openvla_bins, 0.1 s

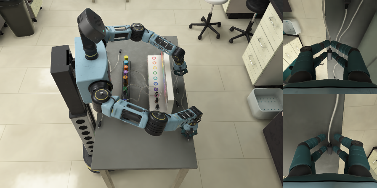R 293 243 1409, 0 61 79, 100 2 -2, 19, tips 18 -18 131, 19 17 131, -19 15 131, -19 -16 131. L 283 -154 1610, 22 44 87, -97 14 17, 0, tips 18 8 128, 19 -7 128, -19 -13 131, -19 11 130. Base. Camera 1306, 0 -58 -82

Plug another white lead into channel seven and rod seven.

128 128 128 128 128 128 26 128 129 128 128 127 128 128 126 128 128 130 128 128 128 128 128 128 128 0 128 128 128 128 128 128 128 128 128 128 128 128 128 128 128
